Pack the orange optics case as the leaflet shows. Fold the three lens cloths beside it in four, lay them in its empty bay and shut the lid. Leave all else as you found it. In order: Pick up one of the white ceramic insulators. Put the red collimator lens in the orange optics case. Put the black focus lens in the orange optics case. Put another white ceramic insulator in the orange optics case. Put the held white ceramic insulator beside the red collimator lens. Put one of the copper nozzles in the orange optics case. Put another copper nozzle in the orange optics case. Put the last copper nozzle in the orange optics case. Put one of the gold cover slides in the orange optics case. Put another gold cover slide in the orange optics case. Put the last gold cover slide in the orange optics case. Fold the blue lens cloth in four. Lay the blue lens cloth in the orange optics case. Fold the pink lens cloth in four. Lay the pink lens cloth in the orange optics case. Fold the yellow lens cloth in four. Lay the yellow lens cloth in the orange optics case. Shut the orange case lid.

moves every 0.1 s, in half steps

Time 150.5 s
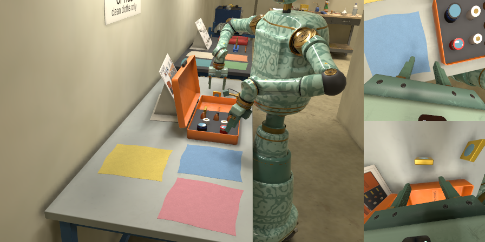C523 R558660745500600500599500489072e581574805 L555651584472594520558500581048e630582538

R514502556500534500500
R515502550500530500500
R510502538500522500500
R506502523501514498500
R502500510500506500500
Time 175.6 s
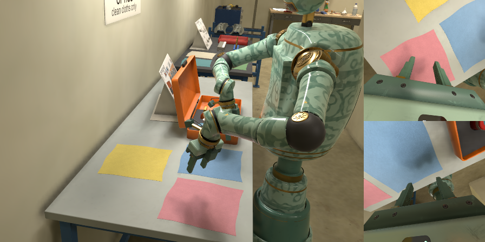C523 R556658575522596486552500585060e552597655 L513652499481594528583500556048e569582432

B508541482
B507537484
B506532486
B505527488
B504522491
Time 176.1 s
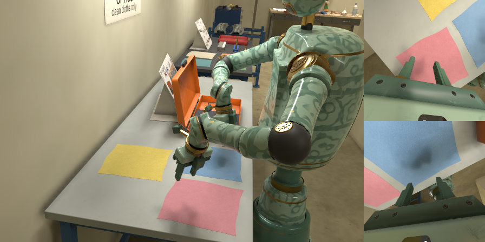C523 R551658562522596485556500583060e551597640 L504652488482594529585500552048e556582417

B503517493
B502512495
B501506497
hold
hold
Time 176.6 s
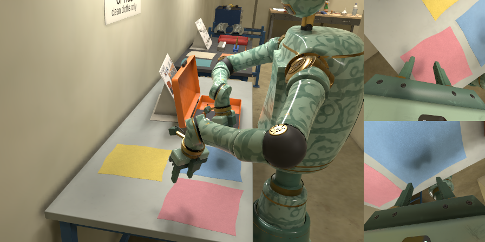C523 R549658558521596485558500582060e551597636 L502651485483594529586500551048e552582412

hold
hold
E498501
E481511
E453527
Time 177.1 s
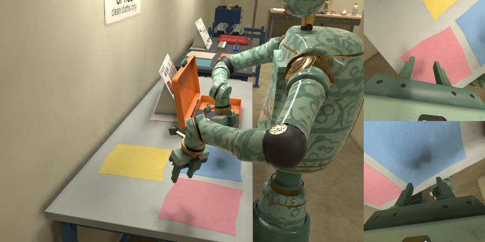C523 R549658558521596485558500582060e551597636 L502651485483594529586500551048e552582412

E427543
E417548
E431540
hold
hold
